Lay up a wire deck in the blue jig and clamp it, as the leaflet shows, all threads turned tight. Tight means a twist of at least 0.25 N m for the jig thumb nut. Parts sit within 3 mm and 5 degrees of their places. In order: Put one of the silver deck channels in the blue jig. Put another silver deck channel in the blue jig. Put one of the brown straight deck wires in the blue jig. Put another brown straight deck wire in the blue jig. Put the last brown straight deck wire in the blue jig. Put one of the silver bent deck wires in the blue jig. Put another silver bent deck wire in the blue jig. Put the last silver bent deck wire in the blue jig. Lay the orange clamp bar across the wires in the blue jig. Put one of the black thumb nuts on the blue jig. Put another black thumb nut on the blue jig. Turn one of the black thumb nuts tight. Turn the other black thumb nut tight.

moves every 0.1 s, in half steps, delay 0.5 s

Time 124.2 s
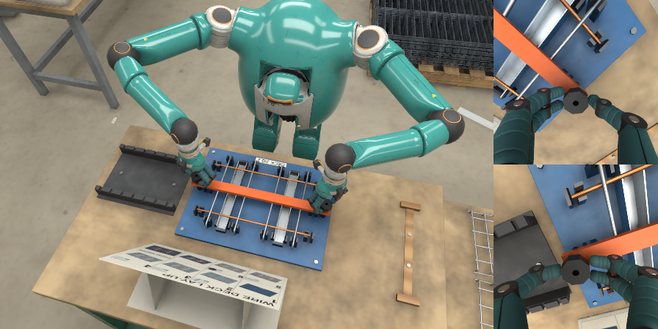C555 R451746407501600500584500446036t500473629i512526630m488526630e404669463 L550743380500600501590499543036t500527645i512475646m488473647e621685403

R500500500500392500500e499498498 L500500500500392500500
R500500500500388500500 L500500500500388500500e502498499
R500500500502388499500 L500500500502388499500
R499498498501388502500 L498496501500388500500
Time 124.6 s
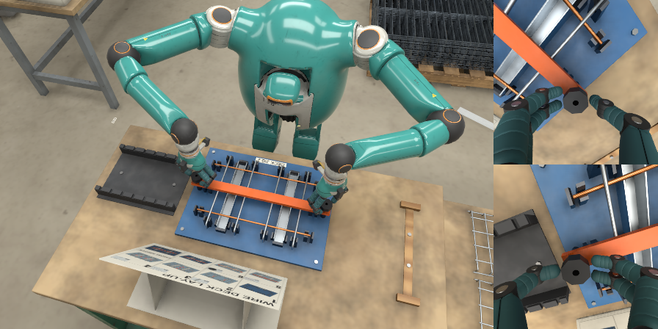C555 R451746407501600500591500459040t500471629i512528630m488528631e404670463 L550743380500600501583499555040t500529645i512472646m488472646e621685403

R500502500501386502500 L499504502502386499500
R502500499500388500500 L500502500502388499500
R502500499500388500500 L499500498500388500500
R500500500500388500500 L500500500499386498500
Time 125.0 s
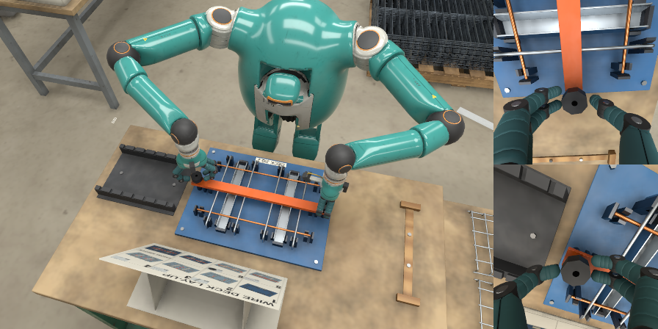C555 R451745407501600500593499538040t500471629i512528630m488528631e404669463 L550743380500600501517499599041t500529645i512471647m488472646e621685403

R500500500500388500500e501496498 L500500500502388499500
R500500500500386500500 L500500500502388499500
R502500499501386502500 L499500498500386500500
R500500500501388502500 L499500498499388498500
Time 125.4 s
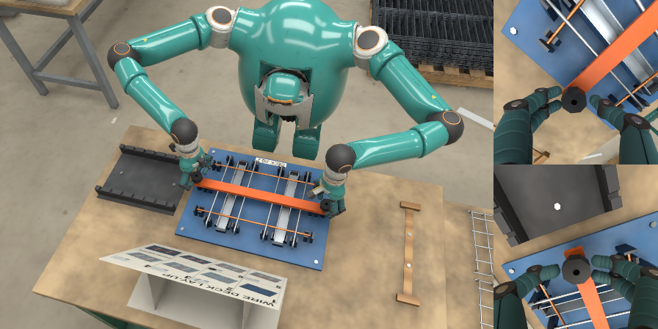C555 R451746407501600500534499594040t500471629i512528630m488528631e404671463 L550743380500600501438499578041t500529645i512471647m488472646e621686403

R500500500502388499500 L500500500502388499500
R500500500502388499500 L500500500502388499500
R502500501500388500500e501498502 L500500500500388500500
R501500502500388500500 L500500500499386498500
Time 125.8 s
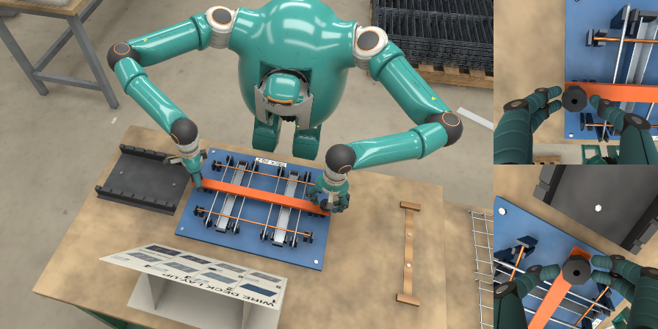C555 R452746407501600500462500593040t500471629i512528630m488528631e404670462 L550743380500600502401499517041t500529645i512471647m488472646e621687403

R500500500500388500500 L502500499501386498500
R498502501500386500500 L502504499502388499500
R500500500500388500500 L500500500500388500500
R500500500500388500500e500496500 L500498500500388500500
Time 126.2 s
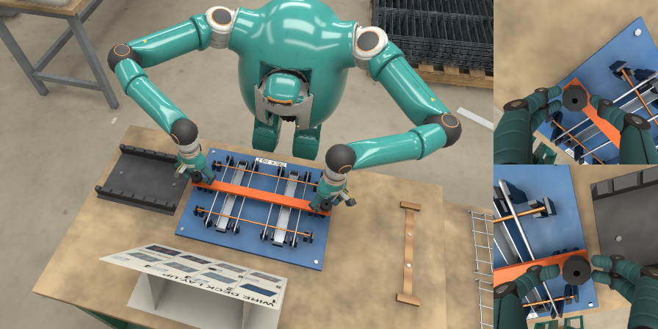C555 R452746407501600501403501524040t500471629i512528630m488528631e404671462 L550743380500600501428501430041t500529645i512471647m488472646e621689404

R500500500500388500500 L500500500502388499500
R498500501500388500500t500506500i500496500m500496500 L500502500502388499500t500497501i500505500m500504501
R498500501500388500500i500495500m500495500 L500500500500388500500t500496501
R498500501501394502500m500495500 L501500502499394498500t500496500i500505500m500505500
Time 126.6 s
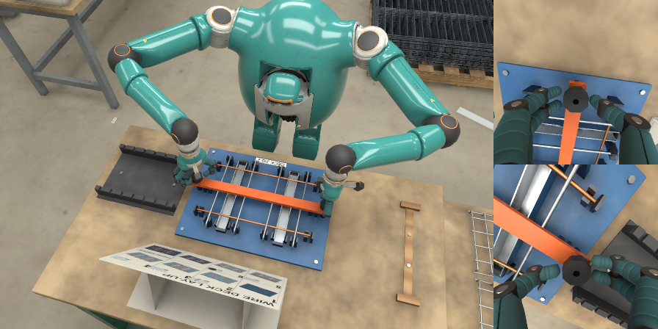C555 R452746407501600500417501444040t500471629i512528630m488528631e404672463 L550743380500600501504501400041t500529645i512471647m488472646e621690404

R498500501501432502500t500500499i500499500m500499500 L500500500502432499500t500499500i500501500m500501500e499496498
Rt500505497i500497498m500496498 L500500500t500492497i500505498m500505498
R499500498t500512494i500492496m500491496 L500500500500496500500t500484494i500511496m500511496
Ri500491496 Lt500476491i500517494m500517494
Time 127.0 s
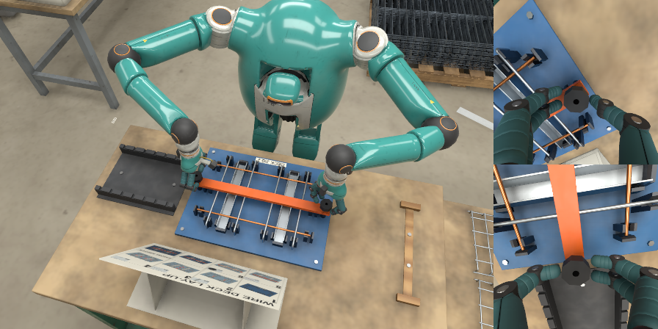C555 R452746407501600500486501401034t500474629i512526630m488526631e404672463 L550743380499600501576501435037t500528646i512474647m488474647e620692404

Rt500513494i500490497m500490496 L498498501t500479492i500513496m500514495
R499498498500508500500t500514494m500489496 L498498501500510500500t500477490i500514495m500516494
R499498498499546498500 L498498501500548500500t500478491m500515495
R501498498499588498500t500512495i500491497m500490496e503492497 L498498501500588500500t500479492i500513496
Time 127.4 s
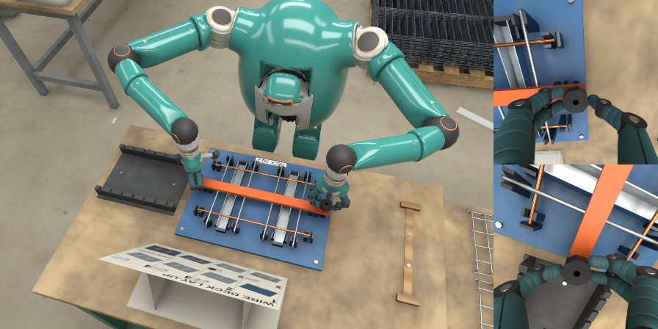C555 R451746408501600501516501401031t500475629i512523630m488523630e404672463 L551743380500600502592501461031t500525645i512478646m488477646e621692404

R501500498500610500500t500511495i500492497m500492496 L498498499498608501500t500480492i500512496m500514495
R501500498500614500500t500509496i500494497m500493497 L496498499499614502500
R499500498500614500500t500507497i500495498m500495498 L496498501501616502500
R499500498500614500500i500496498 L496498501500616500500
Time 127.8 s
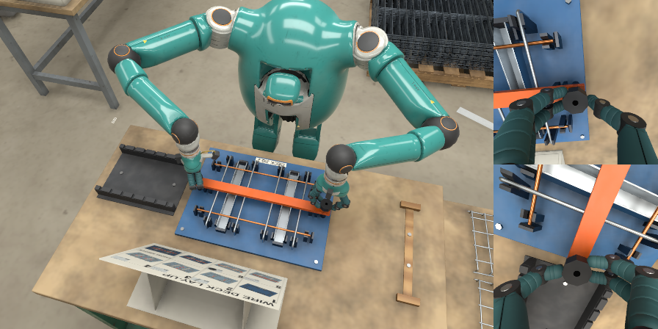C555 R451746408501600501509501400029t500476629i512522630m488522630e403672463 L551743380500600502589501455027t500523644i512480645m488479645e621692404

R499500498500612500500t500506498i500497499m500496498e501494498 L496498501498614501500t500481493m500513496
R499500498500612500500t500505498 L496498501499614502500
R499500498500612500500 L496498501501614502500
R498500499500612500500 L497498503500614500500
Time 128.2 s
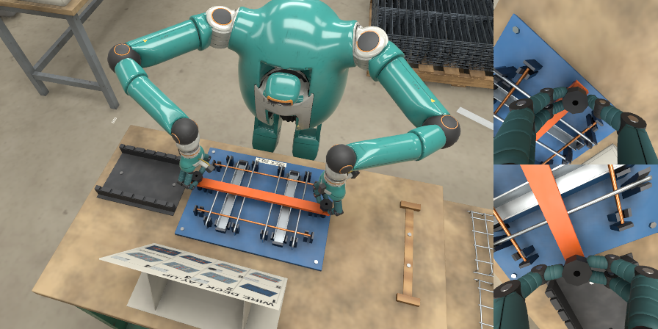C555 R452746407501600501436501423029t500476629i512522630m488523630e404672463 L551744380500600501532501405027t500524644i512480645m488479645e621690404

R498500501498614501500 L497498503498616501500
R498500501498614501500e500494500 L497498503499616502500i500511497
R498500501500612500500 L497498503499614502500t500482493
R500500500499612498500 L497498503501614502500
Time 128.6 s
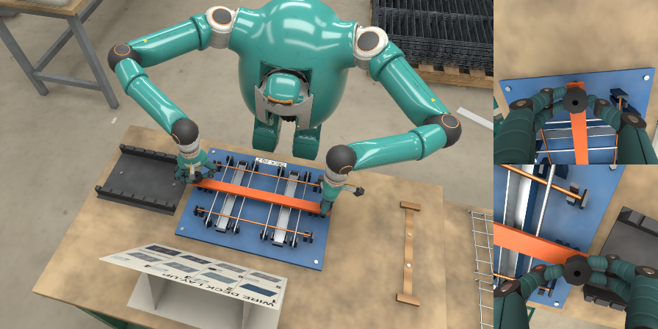C555 R452746407501600501400501496029t500476629i512523630m488523630e404671462 L551744380500600502451501413027t500524644i512480645m488478646e621689404

R500500500499612498500 L497498503500614500500
R500500500500612500500e502494499 L499498504498614501500
R501500502500612500500 L499498504499616502500
R501500502500612500500 L499498502501616502500t500484494m500513496
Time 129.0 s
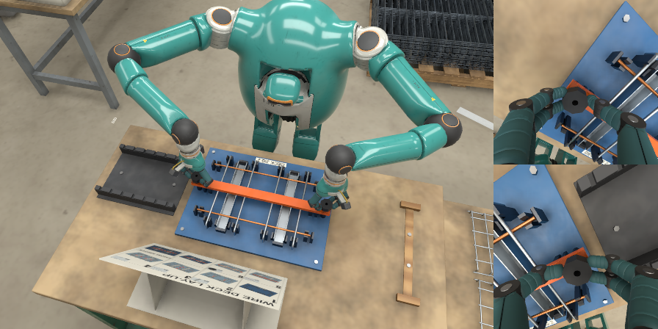C555 R452746407500600500430500572029t500476629i512523630m488523630e404671462 L550744380500600501402500478027t500523644i512479645m488478646e621688403

R501500502500612500500 L499498502501614502500
R501500502500614500500e502494499 L501498502501612502500i500511496
R501500502500614500500 L501498502501614502500t500485494
R502500499500612500500 L501498502500614500500m500512496
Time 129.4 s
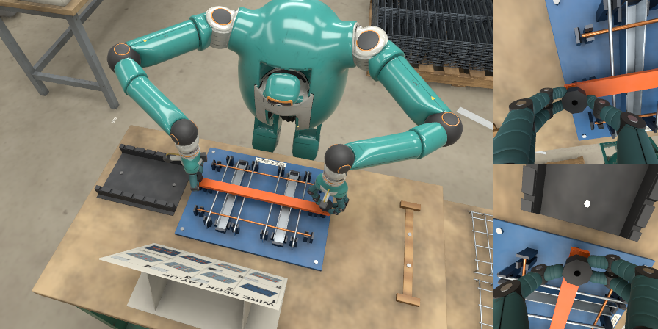C555 R451746407501600501516499599029t500476629i512523630m488523630e404670462 L550744380500600501425500566028t500523644i512479646m488478646e621687403

R502500499498612501500 L500498500500612500500
R502500499498612501500t500504498m500497499 L500498500500612500500t500488496i500508498m500510497
R502500499500612500500t500502500i500499500m500499500e500494500 L500498500500612500500t500496499i500503499m500503499
R502500499500606500500t500499500i500501500m500501500 L500498500500606500500t500501500i500499500m500499500
